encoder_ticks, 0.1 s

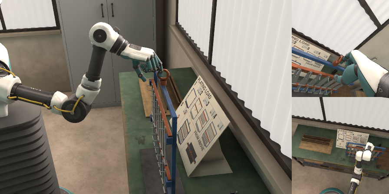R joints 68 29 95 5 -107 12, 558 -474 1237, 27 -15 -95, 83 -46 31, 27, tips 15 19 125, 14 79 125, 6 44 74, -10 40 66, -22 39 60. Torso joints 314. Base. Camera 194 -1334 1681, 32 81 -49, 92 -38 -3
2826,2381,3126,2104,829,2188,27,15,19,125,14,79,125,6,44,74,-10,40,66,-22,39,60,314,0,0,2048

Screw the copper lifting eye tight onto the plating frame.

2838,2345,3104,2079,840,2175,24,15,19,124,16,71,125,6,44,74,-10,40,65,-22,39,60,315,0,0,2048
